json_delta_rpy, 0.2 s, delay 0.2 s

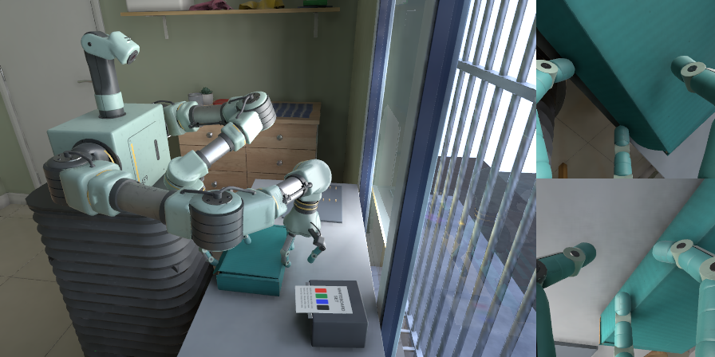R 525 -85 40, -13 0 -99, -99 2 14, 61, tips 0 -40 147, 34 17 146, -35 16 146. L 342 -79 49, 47 -1 -88, 88 -2 47, 99, tips 0 55 147, 48 -33 147, -49 -34 147. Base. Camera 573 -820 626, -14 89 -44, 99 15 -2

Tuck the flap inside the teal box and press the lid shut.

{"right": {"position": {"x": -0.3, "y": 0.1, "z": 0.2}, "grip": 0.47, "index": {"index_x": 1.3, "index_y": 2.4, "index_z": -0.2}, "middle": {"middle_x": 0.1, "middle_y": 1.5, "middle_z": 0.8}}, "left": {"position": {"x": 1.5, "y": 0.4, "z": 8.9}, "rotation": {"roll": 0.0, "pitch": 3.2, "yaw": -0.4}, "grip": 0.58, "index": {"index_x": -0.2, "index_y": 1.9, "index_z": 0.1}, "middle": {"middle_x": 0.9, "middle_y": 2.7, "middle_z": -0.2}}}
